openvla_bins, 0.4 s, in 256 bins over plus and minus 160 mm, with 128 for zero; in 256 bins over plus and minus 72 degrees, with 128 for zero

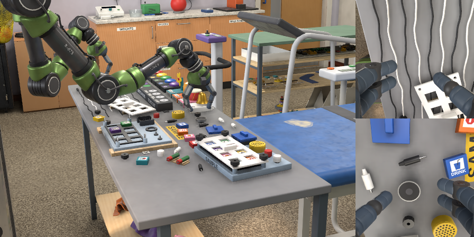R 83 -48 1844, 3 96 29, -96 10 -25, 57, tips 0 -38 146, 12 37 147, -12 37 147. L -361 -203 2213, 4 96 29, 99 -8 14, 46, tips 0 32 145, 12 -31 147, -12 -31 147. Base. Camera 1387, -3 -95 -30

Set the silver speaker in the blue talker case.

131 135 138 128 126 128 117 128 128 128 128 128 128 128 128 128 117 111 172 127 109 122 92 128 128 128 128 128 128 128 128 128 128 128 128
